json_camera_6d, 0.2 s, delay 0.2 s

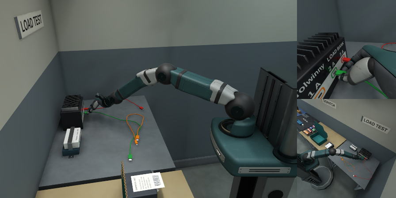R -364 76 1348, -73 68 11, -24 -41 88, 2, tips 15 35 125, 16 58 126, 6 45 63. Base. Camera 705, 0 -90 -43
{"arm": {"position": [-0.364, 0.076, 1.348], "rotation": [-0.643, -0.612, -0.460, -0.243, -0.407, 0.881], "gripper": 0.002, "thumb": [0.015, 0.035, 0.125], "index": [0.016, 0.058, 0.126], "middle": [0.006, 0.045, 0.063]}, "base": [0.000, 0.000, 0.000]}

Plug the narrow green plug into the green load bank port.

{"arm": {"position": [-0.368, 0.079, 1.350], "rotation": [-0.637, -0.621, -0.457, -0.239, -0.405, 0.883], "gripper": 0.000, "thumb": [0.016, 0.045, 0.122], "index": [0.017, 0.048, 0.123], "middle": [0.006, 0.045, 0.063]}, "base": [0.000, 0.000, 0.000]}
